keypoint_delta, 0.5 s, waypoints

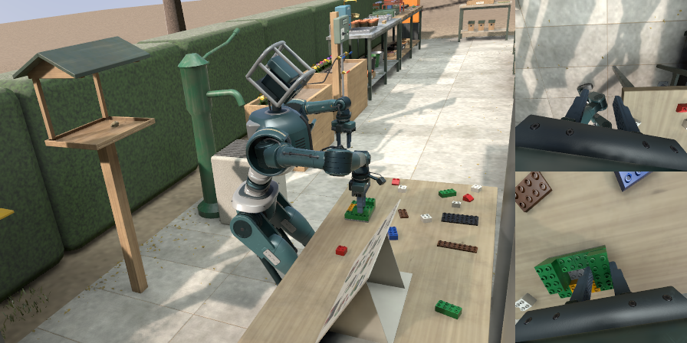R 323 862 1635, 0 100 0, -43 0 -90, 31. L 348 784 2169, -1 100 0, 75 1 -67, 45. Base. Camera 917, -4 38 93, 99 10 0

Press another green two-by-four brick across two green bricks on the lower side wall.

R500504500486501473513501528 L500500500 B500500500
